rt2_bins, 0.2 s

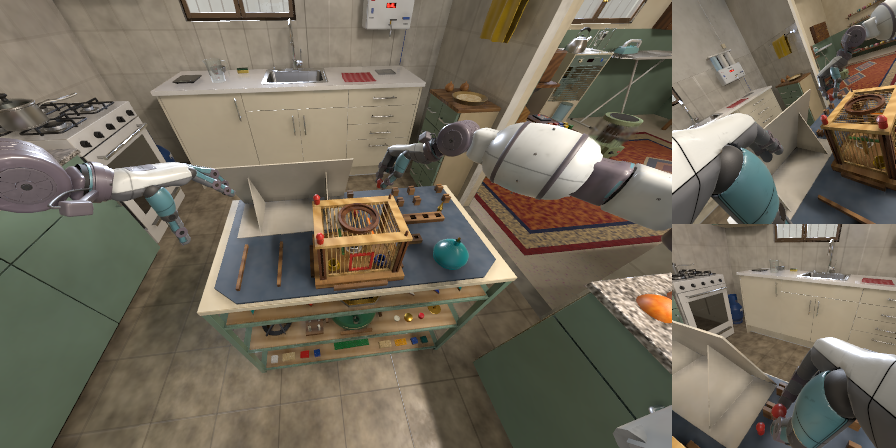R 784 -318 189, -3 50 -87, 100 7 0, 3, tips 22 40 153, 24 73 155, 9 55 81. L 646 181 278, 8 -28 -96, -72 65 -25, 119, tips 21 14 152, 30 -129 154, 5 -130 155. Base. Head -14 46. Camera 210 -19 628, 68 -16 -72, -24 -97 0

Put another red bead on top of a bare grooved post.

0 112 129 157 130 129 103 254 128 130 127 128 127 127 128 129 127 128 128 128 128 128 128 0 128 128 128 128 128 128 128 128 128 128 128 128 128 128
